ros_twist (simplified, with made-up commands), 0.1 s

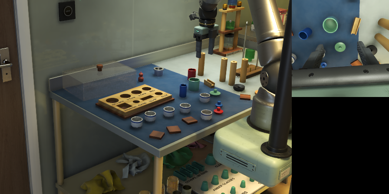R 541 -248 168, 0 0 -100, 0 -100 0, 70. Camera -627 1219 738, 66 -64 -39, -68 -73 3

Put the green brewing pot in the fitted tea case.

twist: {linear: {x: 0.068, y: 0.076, z: -0.192}, angular: {x: 0.00, y: 0.00, z: 0.00}}
gripper: {position: 0.063}
